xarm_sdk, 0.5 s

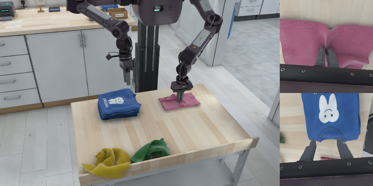R 431 -316 972, 26 -1 -97, -97 4 -26, 50. L 482 -12 820, 0 -1 -100, -4 -100 1, 6. Base. Camera 1580 -641 1713, -78 27 -56, 32 95 2
right.set_servo_cartesian([430.9, -316.4, 972.1, -165.1, 0.3, -92.4])
right.set_gripper_position(386)
left.set_servo_cartesian([482.2, -12.1, 820.5, 179.4, 0.0, -2.1])
left.set_gripper_position(43)
base.move(0.0, 0.0, 0.0)

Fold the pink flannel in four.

right.set_servo_cartesian([431.0, -316.4, 972.2, -165.1, 0.3, -92.4])
left.set_servo_cartesian([481.7, -9.7, 850.8, 179.9, 0.1, -2.1])
left.set_gripper_position(54)
base.move(0.0, 0.1, 0.0)
